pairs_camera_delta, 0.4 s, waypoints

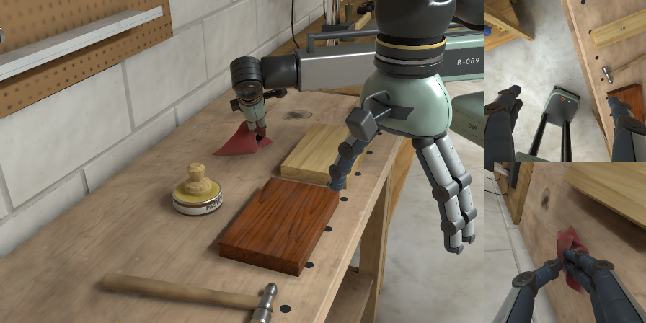R 29 -104 1261, 8 28 96, 29 91 -30, 0, tips 0 -7 146, 12 5 147, -12 3 147. L 158 44 537, 5 88 47, -66 -32 67, 126, tips 0 75 145, 12 -74 147, -12 -74 147. Camera 615, -5 -88 -47

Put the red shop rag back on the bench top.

R: position x=+1 y=+44 z=-16 rotation rx=+4.6 ry=+0.4 rz=+5.3 thumb thumb_x=+0 thumb_y=+15 thumb_z=-7 index index_x=+0 index_y=-13 index_z=-6 middle middle_x=+0 middle_y=-12 middle_z=-6 | L: position x=+0 y=+0 z=+0
